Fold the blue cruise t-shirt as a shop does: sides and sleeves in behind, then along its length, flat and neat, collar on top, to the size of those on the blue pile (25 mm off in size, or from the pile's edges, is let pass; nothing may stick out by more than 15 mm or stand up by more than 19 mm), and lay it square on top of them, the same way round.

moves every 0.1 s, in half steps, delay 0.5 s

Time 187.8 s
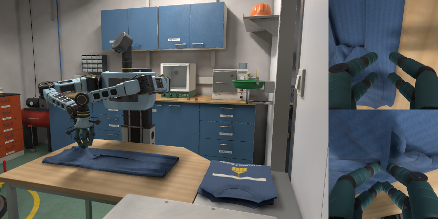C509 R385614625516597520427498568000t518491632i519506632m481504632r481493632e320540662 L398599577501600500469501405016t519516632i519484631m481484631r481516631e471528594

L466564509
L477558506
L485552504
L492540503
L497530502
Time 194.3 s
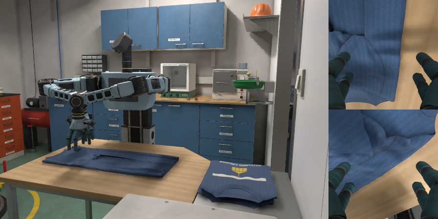C509 R383602631509599508446498584098t519443631i519557631m481557631r481443631e316536669 L393600580500600499469499405098t519557631i519443631m481443631r481558631e465529596

R456464486499534506500 L631462489
R455464485499534506500 L633466487
R455468485499534506500 L633468487
R455468485499532506500 L633472487
R455468485498532504500 L634472486
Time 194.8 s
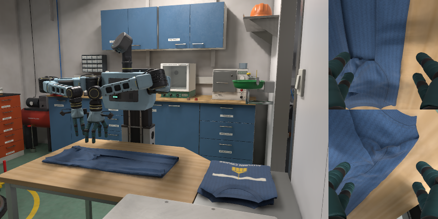C509 R375594629506600505466497594098t519443631i519557631m481557631r481443631e315532675 L416590578499600499469499405098t519557631i519443631m481443631r481558631e488520591

R455470487498532504500 L634476486
R456472486498532504500 L633478487e603504554
R456472486498530504500 L630482487
R458474485498528504500 L627484487
R460476488498526504500 L624488486
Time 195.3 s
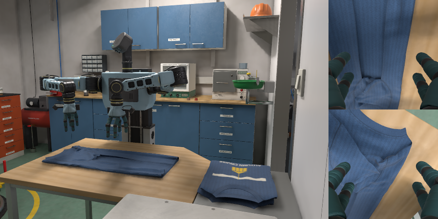C509 R366587625504600503490497599098t519443631i519557631m481557631r481443631e313530680 L442583574499600499469499405098t519557631i519443631m481443631r481558631e513517594

R463478488498526504500 L620490487
R464478490498524504500 L615492488
R467480490498522504500 L613492488
R471482492500520503500 L607492487
R475486494498516501500 L601492489
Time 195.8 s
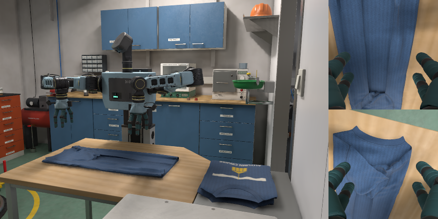C509 R356581622502600501511498599098t519443631i519557631m481557631r481443631e313529685 L468579571499600500470499405098t519557631i519443631m481443631r481558631e535519605

R483490495498512501500 L594494490
L587496490
L578496492
L568496495
L546498497
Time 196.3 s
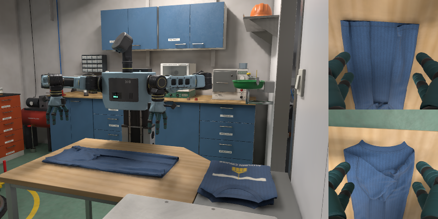C509 R349577620500600500527499596098t519443631i519557631m481557631r481443631e313528687 L491577568499600500469500405098t519557631i519443631m481443631r481558631e548524617

L524498499
hold
hold
hold
hold
